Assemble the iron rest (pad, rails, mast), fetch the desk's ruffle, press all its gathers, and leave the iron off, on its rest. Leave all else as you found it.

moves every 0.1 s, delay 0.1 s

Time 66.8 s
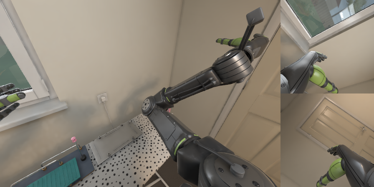C530 R591505357516484597598490483096t515488623i521606624m504606625r487607622l472604602e515574339 L424532303554484583582487444096t515512623i521394624m504394625r487393622l472396602e378581204 E461531

L501497498
hold
hold
hold
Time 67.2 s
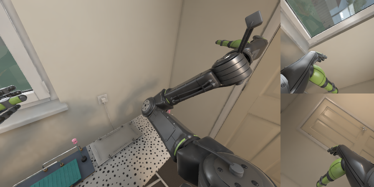C530 R591506356516484597598490483096t515488623i521606624m504606625r487607622l472604602e515574339 L424533303554484583582487444096t515512623i521394624m504394625r487393622l472396602e378581203 E461531

hold
E509503
E533512
E565524
E594535
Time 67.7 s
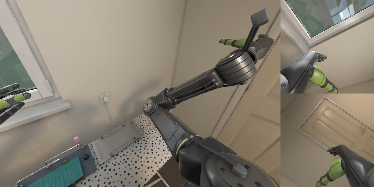C532 R600505350522484596596490476096t515488623i521606624m504606625r487607622l472604602e523573338 L430532308560484578578487438096t515512623i521394624m504394625r487393622l472396602e377581212 E465532

E607539
E599536
E571526
hold
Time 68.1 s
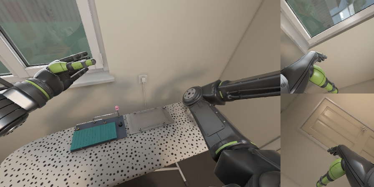C541 R642502298560484578578490438096t515488623i521606624m504606625r487607622l472604602e567570319 L470529331587484546545487411096t515512623i521394624m504394625r487393622l472396602e382577266 E489541

hold
hold
hold
hold
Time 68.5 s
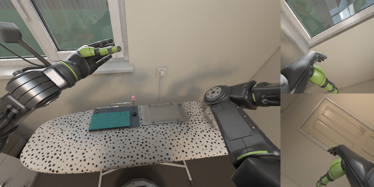C543 R648501285567484572572490431096t515488623i521606624m504606625r487607622l472604602e575569313 L479528333591484538536487408096t515512623i521394624m504394625r487393622l472396602e386576277 E494543

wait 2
B499496500
B498485501
B496471502
B495459502
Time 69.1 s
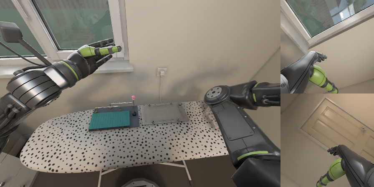C543 R648500285567483572572490431096t515488623i521606624m504606625r487607622l472604602e577569313 L480528333591483538536487408096t515512623i521394624m504394625r487393622l472396602e388576277 E494543

B494452502
B493451502
R499499499 B494456503
B495467502
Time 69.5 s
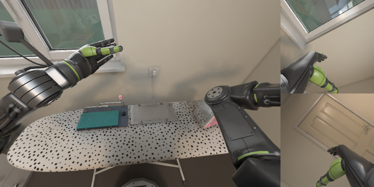C543 R648502285567484572572490431096t515488623i521606624m504606625r487607622l472604602e574569313 L480528333591484538536487408096t515512623i521394624m504394625r487393622l472396602e385576277 E494543

B497482501
hold
hold
hold
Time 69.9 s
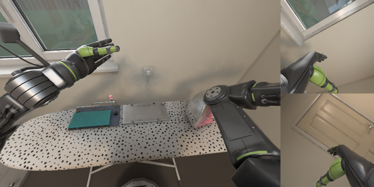C543 R646501285567483572572490431096t515488623i521606624m504606625r487607622l472604602e573569313 L478528334591484538537487408096t515512623i521394624m504394625r487393622l472396602e383577276 E494543

hold
hold
hold
hold
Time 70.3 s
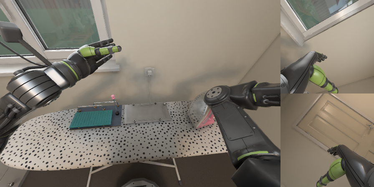C543 R648501285567484572572490431096t515488623i521606624m504606625r487607622l472604602e575569313 L480528333591484538536487408096t515512623i521394624m504394625r487393622l472396602e386576277 E494543

hold
hold
hold
Lt500501500i500499500
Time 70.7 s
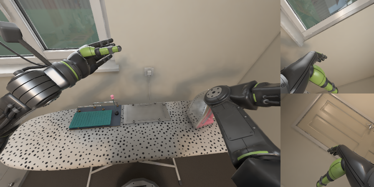C543 R648501285567483572572490431096t515488623i521606624m504606625r487607622l472604602e575569313 L480528333591484538536487408096t515512623i521394624m504394625r487393622l472396602e386576277 E494543

Lt500506498i500493497m500496498r500499499
Lt500514493i500484491m500489494r500492496l500496497
Lt502520487i500478485m500481487r500484490l499489492
Lt502519486i500482486m500481486r500482487l499485488
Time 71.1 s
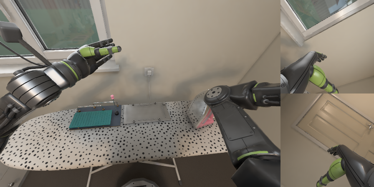C543 R648501285567484572572490431096t515488623i521606624m504606625r487607622l472604602e575569313 L479528333591484538536487408096t515521619i521386621m504387622r487389619l472395602e386576277 E494543

Lt499511491i500489490r500488490l498484486
Lt499504495i500495494m500493494r500493494
Lt499501497r500494495
Ll499496495
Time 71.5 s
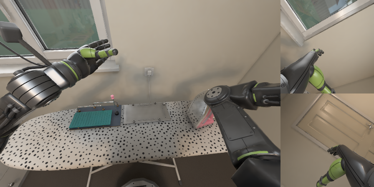C543 R648501285567484572572490431096t515488623i521606624m504606625r487607622l472604602e575569313 L479528333591484538536487408096t515536608i521371608m504371609r487374608l470379588e386576277 E494543

R500498501499499499500t500510501i500490501m500489500r500489500l500492504 Lt500494506i500512510m500511509r500511509l501505505
R500496507496498496500t500512501i500488501m500488500r500488500l500491505 Lt500488510i500512510m500512510r500511510
R499495515492497491500t500513501i500486501m500488500r500489500 L498502500500499502500i500512510m500512510r500512509
R497493525487495486500t500512500i500489500m500488500r500489500l501493503 L495508505500497505500t500491506i500507504m500505504r500506504l500504504
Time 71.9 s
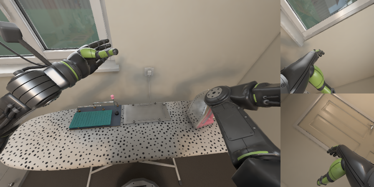C543 R648500287566484574572486432086t515496624i521597626m504598625r488598622l472598605e576570312 L479528333591484538537487408096t515531612i521379615m504378615r487379613l471383592e386576277 E494543

R495494534482492482500t500513500i500488500m500488500r500488500l501491503 L490518511500495511500t500496503i500503501m500501500
R493496539480491480500t500512500i500490500m500488500r500488500l500490502 L484530516499493518500t500493503i500509503m500504501r500501501
R490500541480489479500t500512500i500489500m500488500r500488500l500486501 L478539518498492523500t499503497i500500501m500502501
R487505542480488479500t500510500i500490500m500489500r500489500l500488500 L474545518497492527500t500502498i500499500e485489483
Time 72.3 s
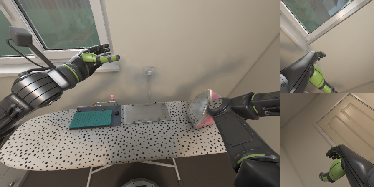C543 R646499301554489583571453447057t515511624i521583626m504584625r488584622l473588609e581582307 L475536339589499545544494411096t516521618i521386619m504383619r487384617l471387596e383575274 E494543

R484510541480487479500t500507499i500496499m500498499r500494500l500493500 L473549516495493529500t500499501e487488485
R481514540480485480500t500500499i500496500m500497500r500497500l500498500 L473550513494495529500t500485506i500507502m500505501e490490487
R480519538480484481500t500499500i500499500m500499500r500498500l500498500 L472551509493498528500t500501500i500499500m500500501e491493486
R478524535481483482500t501515497i500490498m500494499 L472551505492499528500t500501500i500499500e491493487
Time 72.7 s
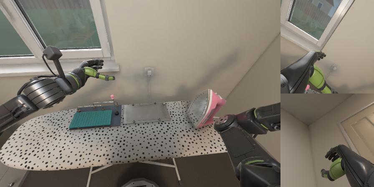C543 R639504321535502594558421480040t515520624i521575625m504576625r488575622l473577609e590594296 L464559346577537552552509415096t515519619i521387619m504385620r487384617l471387596e377571267 E494543

R475529532481481482500t500502501i500499500m500498500 L471553501490501528500t500507497i500496498m500497499
R473532527481480483500t501510498i500494499m500497499 L471551497489503527500m500499499
R471535523481478485500t499494502i500504501m500501501 L470551493489504527500
R469536518482477488500 L470550490488506527500
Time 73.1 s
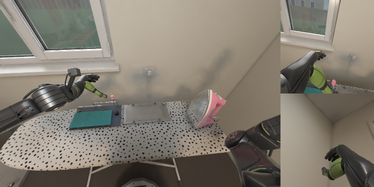C543 R628517335513524596536408518030t515525624i521570625m504572625r488573622l473575609e598602283 L451584347555571543545518413096t515521618i521386619m504385620r487384617l471387596e374569261 E494543

R467538514482476489500 L470550487487508526500
R466539509483474491500t500498500 L470549483485510525500
R465538503483473495500 L470547479485511523500e497495493
R464536498483473498500 L472542478485511521500
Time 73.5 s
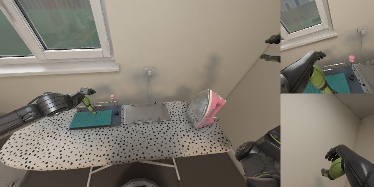C543 R611537342482551584505415552036t515522625i521572625m504573625r488573622l473575609e604605273 L435609340523595519525513404096t515521618i521386619m504384620r487384617l471387596e371568256 E494543

R463533495483473501500 L476534480487510518500
R464529493483473505500 L483524484490508512500
R466524493484475509500e496500505 L490514489494505507500
R468518494485478512500
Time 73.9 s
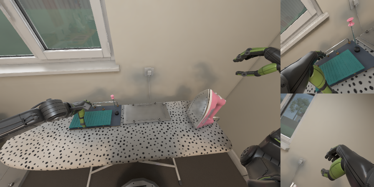C543 R594552340451567556483430569036t515522624i521572625m504573625r488573622l473575609e604605272 L425623332502600501510501401096t515521618i521386619m504384620r487384617l471387596e370567254 E494543

R474513496487483512500
R482508498490489510500 L500499499500500500500
R490504499494494507500
hold
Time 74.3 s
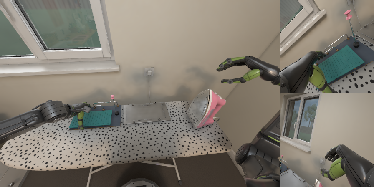C543 R584557338431565531477439576036t515522624i521572625m504573625r488573622l473575609e602606274 L424624332500600500509500400096t515521618i521386619m504384620r487384617l471387596e371567254 E494543

R499499499
hold
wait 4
R500498498 L500498499
hold
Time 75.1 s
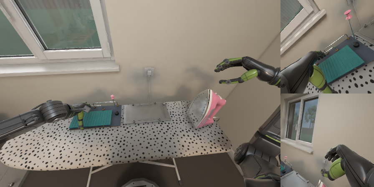C543 R583557338429564530478440577036t515522624i521572625m504573625r488573622l473575609e601606274 L424624332500600500509500400096t515521618i521386619m504384620r487384617l471387596e370567254 E494543

hold
hold
L501507500501500500500
L503514502503501501500
L505519503504501501500
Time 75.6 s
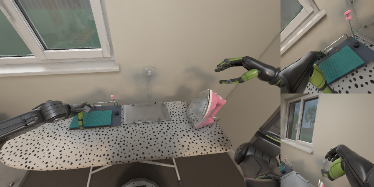C543 R583557338430564530478440577036t515522624i521572625m504573625r488573622l473575609e602606274 L425626332500600501509501400096t515521618i521386619m504384620r487384617l471387596e371569255 E494543

L505520503504501500500
L504518505503500500500
L502513507502500501500
L501508509
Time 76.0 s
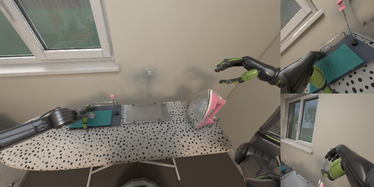C543 R583557338430564530478440577036t515522624i521572625m504573625r488573622l473575609e602606274 L427634335499600506508506400096t515521618i521386619m504384620r487384617l471387596e373573257 E494543

L500504510500500500500
L499504508499500499500
L499505505498500499500
L500506502497500500500
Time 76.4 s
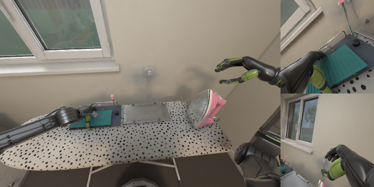C543 R583557338430564530478440577036t515522624i521572625m504573625r488573622l473575609e601606274 L427636338499600505508505400096t515521618i521386619m504384620r487384617l471387596e374574259 E494543

L500506500497500500500
L499504499
hold
hold
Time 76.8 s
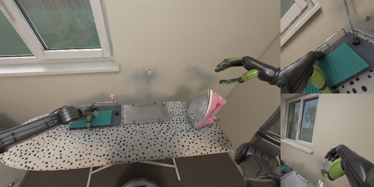C543 R583557338430564530478440577036t515522624i521572625m504573625r488573622l473575609e602606274 L427639339500600501508501400096t515521618i521385618m504384620r487384617l471387596e375575260 E494543

L500499499
Li500500501
hold
Lt500495503i500504503m500506504r500507504l501506504
L500499498t500489506i500513506m500512505r500513505l501511507
L500499497i500505503m500512505r500513504
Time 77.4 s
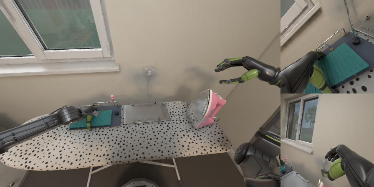C543 R583557338429564530478440577036t515522624i521572625m504573625r488573622l473575609e602606274 L427639339500600501508501400096t515521618i521385619m504385621r487385617l472388597e375575260 E494543

L500500496t500491504i500499499m500512502r500511502l500508505
L500501495t500497500i500502500m500499499r500503501l500501501
Lt500492502i500505502
L499501496t499487503i500508503m501500500
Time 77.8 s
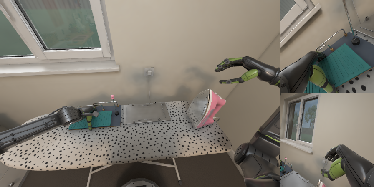C543 R583557338429564530478440577036t515522624i521572625m504573625r488573622l473575609e601606274 L427639338500600502508502400096t516516621i521389621m504392624r487394620l472399604e375575260 E494543

Lm500503501r501505502
Li500508503m500504501r501500500
Lt498490502m500504501
L500501498r501501500
Li499509503
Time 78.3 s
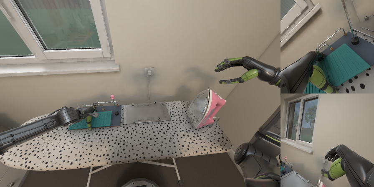C543 R583557338429564530478440577036t515522624i521572625m504573625r488573622l473575609e601606274 L427639338500600502508502400096t515512622i521389622m504391624r487391620l472397603e374575259 E494543

hold
L500500498
L500498491
L501494483e495493493
L502487477
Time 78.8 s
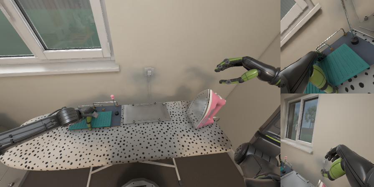C543 R583557338429564530478440577036t515522624i521572625m504573625r488573622l473575609e601606274 L427639336500600501508501400096t515512622i521389622m504390624r488391620l472397603e374575258 E494543

L505481474
L511481476
L518485481
L532491491
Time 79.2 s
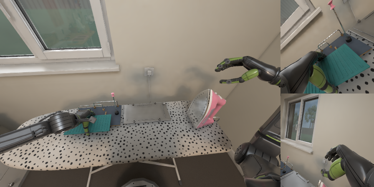C543 R583557338430564530478440577036t515522624i521572625m504573625r488573622l473575609e602606275 L431632325500600502508502400096t515512622i521389622m504391624r488391620l472397603e371571254 E494543

L545497500499500500500t498493501i500510503m500505501r500503501
L552499504e528518545
L552499504e532516544
L552498503e537516542
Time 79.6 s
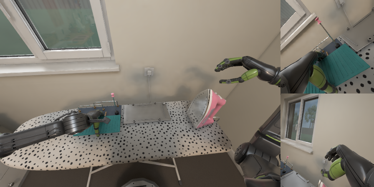C543 R583557338430564530478440577036t515522624i521572625m504573625r488573622l473575609e602606274 L447631324500600501508501400096t515512622i521390622m504391624r487391620l472397603e379577266 E494543

L551498502e540516539
L551498503499500500500e543514537
L551499503e546511534
L550499503
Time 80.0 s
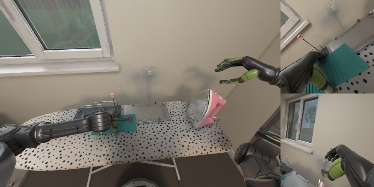C543 R583557337429564530478440577036t515522624i521572625m504573625r488573622l473575609e601606274 L472631326500600500508500400096t515512622i521390622m504391624r487391620l472397603e401585287 E494543

L550499503
L549498504
L545498507r501504501
L530500518e532497513
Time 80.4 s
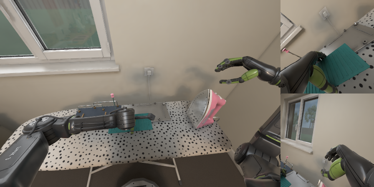C543 R583557337429564530478440577036t515522624i521572625m504573625r488573622l473575609e601606274 L491631328500600500508500400096t515512622i521390622m504391624r487391620l472397603e416588294 E494543

L514502528
L502502529
L498501522500500499500
L497499512
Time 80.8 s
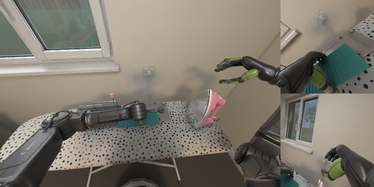C543 R583557337429564530478440577036t515522624i521572625m504573625r488573622l473575609e601606274 L499632339500600499508499400096t515512622i521390622m504391624r488391620l472397603e426587298 E494543

hold
hold
hold
hold
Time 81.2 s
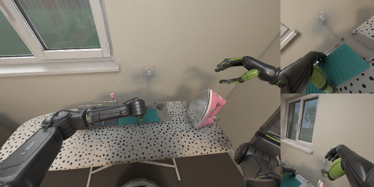C543 R583557337429564530478440577036t515522624i521572625m504573625r488573622l473575609e601606274 L499632341500600499508499400096t515512622i521390622m504391624r488391620l472397603e426587298 E494543

hold
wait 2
L498498499
Lt498494501
hold
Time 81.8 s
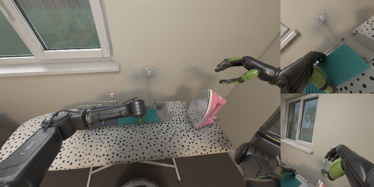C543 R583557337429564530478440577036t515522624i521572625m504573625r488573622l473575609e601606274 L499632341500600499508499400096t515512622i521390622m504391624r488391620l472397603e425587298 E494543

hold
L506499506500500502500
L513499514500500504500
L518499521500500506500
L520500523500500507500
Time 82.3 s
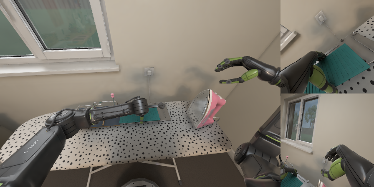C543 R583557337430564530478440577036t515522624i521572625m504573625r488573622l473575609e601606274 L502633344497600499508499400096t515512622i521390622m504391624r488391620l472397603e430586299 E494543

L516502517500501505500
L511503510500501503500
L506505504
L504506501
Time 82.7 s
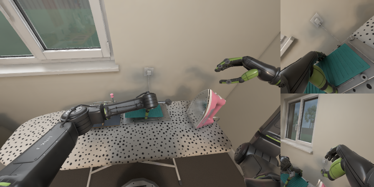C543 R583557337429564530478440577036t515522624i521572625m504573625r488573622l473575609e601606274 L508634352489599498508499400096t515512622i521390622m504391624r488391620l472397603e442584301 E494543

L502504499t499494501r500504502
hold
L500499499
Li500510503r500506502
